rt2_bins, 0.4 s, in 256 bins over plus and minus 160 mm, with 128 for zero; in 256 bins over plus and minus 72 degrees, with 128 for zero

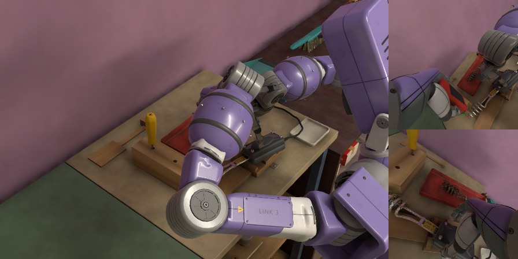R 475 -51 946, -27 -3 -96, 93 -27 -25, 73, tips 15 3 125, 24 91 126, 6 91 125, -10 40 66. L 455 134 1131, 4 -1 -100, -93 37 -4, 35, tips 12 -24 124, 22 -72 125, 5 -75 125, -13 -64 121. Base. Camera -154 909 1926, 51 -57 -64, -74 -68 2

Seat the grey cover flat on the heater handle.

0 122 127 106 128 127 128 59 128 128 128 128 128 128 128 128 128 128 128 128 128 128 128 128 128 128 203 128 128 128 128 128 128 128 128 128 128 128 128 128 128 128
